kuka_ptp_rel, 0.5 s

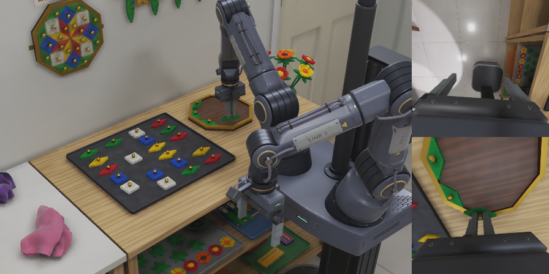R joints 99 30 -14 99 21 38 -29, -73 -588 64, 0 6 -100, -100 9 0, 11. L joints -16 20 3 102 -22 66 29, 422 140 280, 0 0 -100, 0 -100 0, 110. Torso joints 532. Base. Camera 1109 868 1189, -49 -67 -55, -81 59 0

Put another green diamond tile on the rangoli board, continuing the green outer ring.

R: PTP_REL {A1 1.01, A2 2.78, A3 1.33, A4 -0.12, A5 1.56, A6 -2.90, A7 -1.44}
R: GRIP(7.3)
